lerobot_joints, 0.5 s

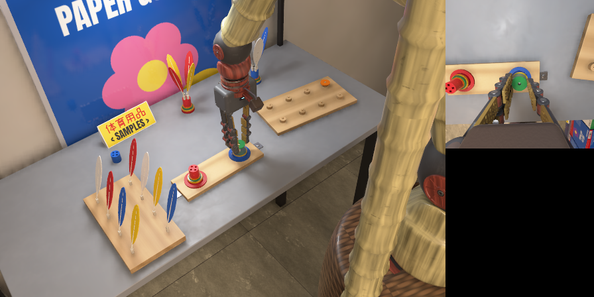R joints -18 18 39 92 0 31 1, 540 165 63, 0 0 -100, 29 -96 0, 29. Torso joints 285. Base. Camera -275 441 873, 69 -20 -70, -34 -94 -7
{"j1.pos": -17.9, "j2.pos": 18.2, "j3.pos": 38.7, "j4.pos": 91.9, "j5.pos": -0.1, "j6.pos": 30.7, "j7.pos": 1.0, "grip.pos": 22, "t1.pos": 284.7, "forward.pos": 0.0, "left.pos": 0.0, "turn_left.pos": 0.0}

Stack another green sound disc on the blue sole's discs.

{"j1.pos": -17.9, "j2.pos": 18.9, "j3.pos": 39.1, "j4.pos": 91.8, "j5.pos": -0.1, "j6.pos": 29.8, "j7.pos": 1.0, "grip.pos": 19, "t1.pos": 284.7, "forward.pos": 0.0, "left.pos": 0.1, "turn_left.pos": 0.0}
